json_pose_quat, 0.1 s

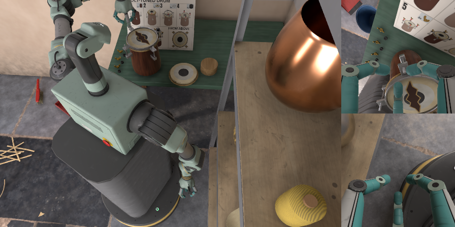R 88 -314 333, -34 -25 -91, -28 95 -15, 36, tips 0 -26 146, 22 13 147, -22 13 147. L 540 367 1009, 0 0 -100, 99 -12 0, 34, tips 0 25 132, 22 -12 132, -21 -12 132. Base. Camera -223 -482 1839, 42 33 -85, 56 -83 -4
{"right": {"position": [0.088, -0.314, 0.333], "rotation": [0.187, 0.125, -0.969, 0.103], "gripper": 0.036, "thumb": [0.000, -0.026, 0.146], "index": [0.022, 0.013, 0.147], "middle": [-0.022, 0.013, 0.147]}, "left": {"position": [0.540, 0.367, 1.009], "rotation": [0.002, 0.747, 0.665, -0.001], "gripper": 0.034, "thumb": [0.000, 0.025, 0.132], "index": [0.022, -0.012, 0.132], "middle": [-0.021, -0.012, 0.132]}, "base": [0.000, 0.000, 0.000]}

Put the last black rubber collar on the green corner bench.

{"right": {"thumb": [0.000, -0.026, 0.147], "index": [0.023, 0.013, 0.147]}, "left": {"position": [0.571, 0.306, 1.016], "rotation": [0.002, 0.775, 0.632, -0.002], "middle": [-0.022, -0.012, 0.132]}, "base": [0.000, 0.000, 0.001]}
